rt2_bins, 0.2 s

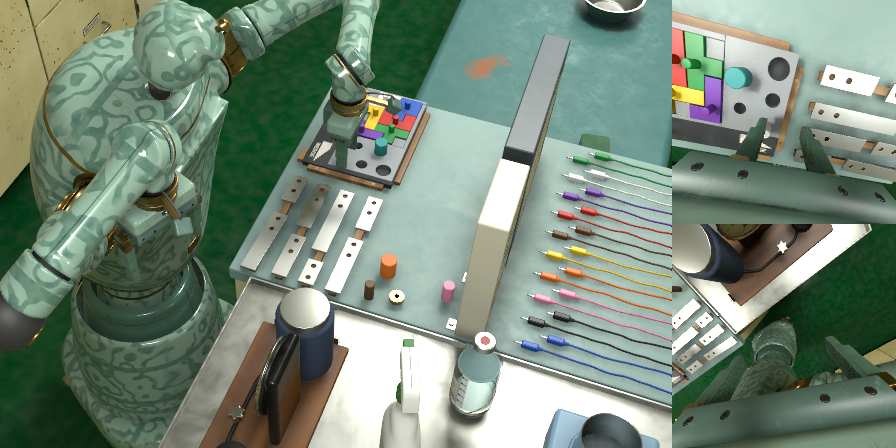R 295 -298 267, 0 0 -100, -37 -93 0, 110. L 414 190 70, 0 0 -100, 1 -100 0, 46. Base. Camera 830 -1051 1359, -22 62 -75, 93 35 2

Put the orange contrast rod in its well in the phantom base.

0 128 128 128 128 128 128 0 152 97 129 128 128 128 148 128 128 128
